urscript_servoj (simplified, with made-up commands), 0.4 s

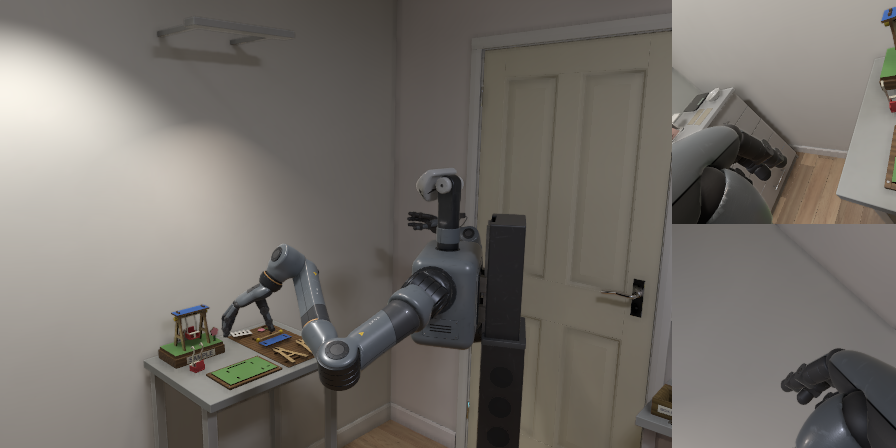R joints -17 12 91 127 -82 65 -139, 241 -533 401, 94 35 3, 34 -92 21, 96, tips 17 -13 122, 29 106 123, 6 107 125, -18 107 121. L joints 35 61 -22 129 43 -104 70, 547 257 226, 0 0 -100, -92 -39 0, 96, tips 17 13 122, 29 -106 123, 6 -107 125, -18 -107 121. Torso joints 556. Base. Camera -122 1534 776, 31 -93 -18, -95 -31 0
right: servoj([-0.2939, 0.2071, 1.5864, 2.2219, -1.4237, 1.1331, -2.4339])
right: rq_move(0)
right: set_thumb([0.017, -0.013, 0.122])
right: set_index([0.029, 0.106, 0.123])
right: set_middle([0.006, 0.107, 0.125])
right: set_ring([-0.018, 0.107, 0.121])
left: servoj([0.6063, 1.0669, -0.3828, 2.2449, 0.7487, -1.8219, 1.2301])
left: rq_move(0)
left: set_thumb([0.017, 0.013, 0.122])
left: set_index([0.029, -0.106, 0.123])
left: set_middle([0.006, -0.107, 0.125])
left: set_ring([-0.018, -0.107, 0.121])
set_torso([0.556])
set_base([0.000, 0.000, 0.0000])

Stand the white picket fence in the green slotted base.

right: servoj([-0.2940, 0.2066, 1.5872, 2.2222, -1.4231, 1.1332, -2.4339])
left: servoj([0.6051, 1.0677, -0.3818, 2.2468, 0.7483, -1.8219, 1.2306])
left: set_index([0.029, -0.106, 0.124])
set_base([0.025, -0.003, -0.2502])
